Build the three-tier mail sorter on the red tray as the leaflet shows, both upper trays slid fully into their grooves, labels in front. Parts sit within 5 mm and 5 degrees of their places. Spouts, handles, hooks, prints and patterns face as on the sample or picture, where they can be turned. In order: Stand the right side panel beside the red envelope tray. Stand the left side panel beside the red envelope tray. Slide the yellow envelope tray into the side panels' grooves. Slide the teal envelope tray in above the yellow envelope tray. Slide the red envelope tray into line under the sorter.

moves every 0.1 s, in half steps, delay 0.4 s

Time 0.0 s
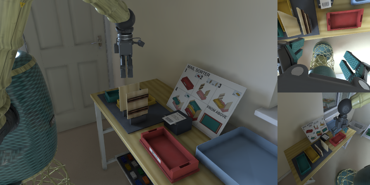C527 R489584466500600500508500400112e449481362

hold
B500500505
B500500517
B500500533
R500500506 B500500548
B500500560
B500500567
R499500501 B500500569
B500500566
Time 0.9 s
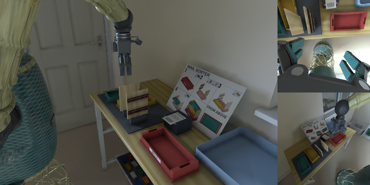C527 R486584475500600500514500401112e452481366

B500500560
B500500549
B500500535
R500500497 B500500518
R502500496
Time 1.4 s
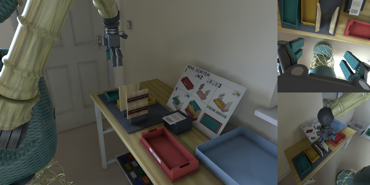C527 R469584504500600500538500408112e463481390

hold
hold
hold
R501502501500500500495
R514512506
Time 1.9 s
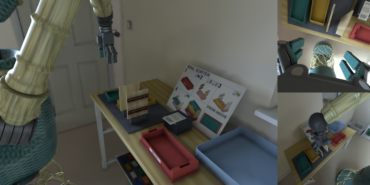C527 R462584513500600500546500411112e466481402

R529524514500500500474
R548544524
R562560533500498500465e541536541
R569572535e550544547
R572578535500498500472e548546548
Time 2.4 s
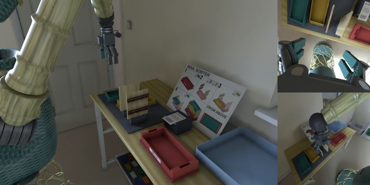C527 R464586514500600500546500411105e467482402

R565582531e542546548
R554582527501498499500
R537566518
R521546511
R507528505
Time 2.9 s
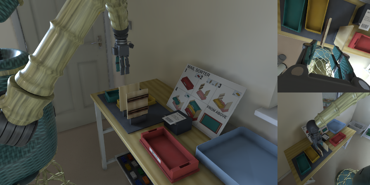C527 R481604522499600499547499412045e478491413

R501516501
R500508500
hold
hold
hold
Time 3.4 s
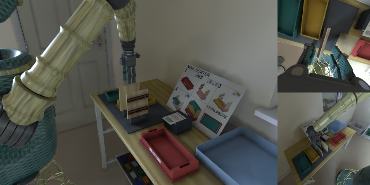C527 R488618526500600499548500412046e483499422

hold
hold
R499498501
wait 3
R499514501500500500493
R499528501500500500484e511514509
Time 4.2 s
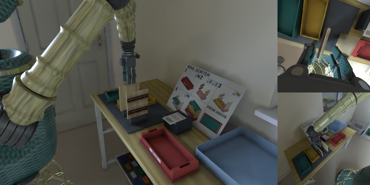C527 R488618526500600500548500412046e483499422

R499540501
R500542500500500500497
R499534499
R497522500
R500510500
hold
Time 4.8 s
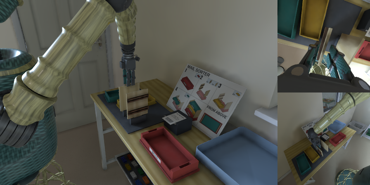C527 R488623526500600500548500412030e485502424

hold
R499498501500500500474
hold
hold
hold
